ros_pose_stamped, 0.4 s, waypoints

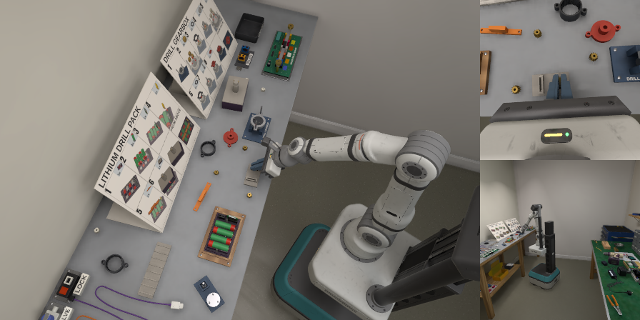R 515 49 33, 57 22 -79, 36 -93 0, 4. Camera 248 608 1187, 25 -42 -88, -81 -58 5
pose: {position: {x: 0.5152, y: 0.0494, z: 0.0328}, orientation: {x: -0.930, y: -0.173, z: -0.319, w: 0.060}}
gripper: {position: 0.0038}

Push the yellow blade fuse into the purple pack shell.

pose: {position: {x: 0.5139, y: 0.0550, z: 0.0483}, orientation: {x: -0.931, y: -0.173, z: -0.316, w: 0.060}}
gripper: {position: 0.0000}
